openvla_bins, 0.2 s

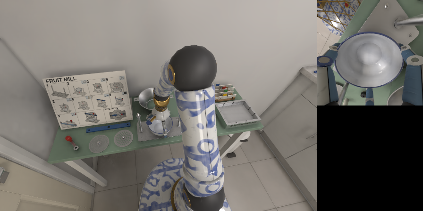R 9 105 799, -2 65 76, -35 -72 60, 129, tips 0 -78 147, 62 33 147, -61 33 147. Base. Head -11 50. Camera 1548, 0 -64 -77

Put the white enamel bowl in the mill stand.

128 128 129 128 128 128 241 128 111 125 143 142 126 113 141 126 128 128 128 128 128
